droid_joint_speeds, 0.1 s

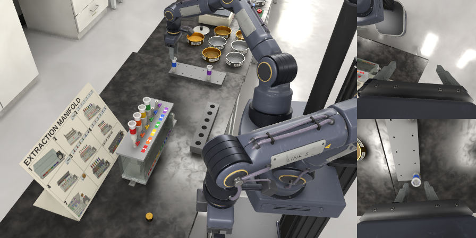R joints 55 52 25 57 -38 65 -12, 465 -604 128, 0 1 -100, 27 96 1, 42. L joints -9 -11 -32 95 -25 87 -23, 281 448 432, 0 0 -100, 0 100 0, 110. Torso joints 573. Base. Camera 334 807 1115, 5 -70 -71, -100 -8 0

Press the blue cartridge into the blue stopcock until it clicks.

[0.00, 0.00, 0.00, 0.00, 0.00, 0.00, 0.00, 0.62, 0.00, 0.00, 0.00, 0.00, 0.00, 0.00, 0.00, 0.00, 0.000, 0.000, 0.000, 0.00]
